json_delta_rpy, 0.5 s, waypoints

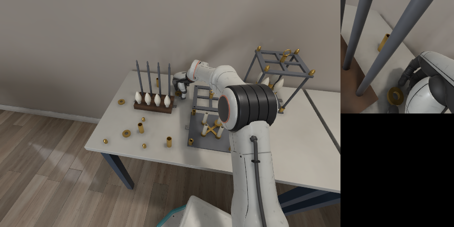R 693 475 825, -1 6 -100, 69 72 3, 30, tips 23 31 156, 23 102 159, 9 62 105, -14 57 93, -30 55 84. Base. Head 27 49. Camera 12 193 1487, 58 29 -76, 45 -89 0

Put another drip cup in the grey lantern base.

{"arm": {"position": {"x": 0.6, "y": 0.9, "z": -9.3}, "rotation": {"roll": 0.2, "pitch": -0.4, "yaw": 0.0}, "grip": 0.16, "thumb": {"thumb_x": 0.9, "thumb_y": 5.8, "thumb_z": -1.9}, "index": {"index_x": 1.0, "index_y": -5.0, "index_z": -2.0}, "middle": {"middle_x": 0.1, "middle_y": 0.1, "middle_z": -0.6}, "ring": {"ring_x": -0.1, "ring_y": 0.2, "ring_z": -0.6}, "little": {"little_x": 0.1, "little_y": -0.2, "little_z": -0.4}}}
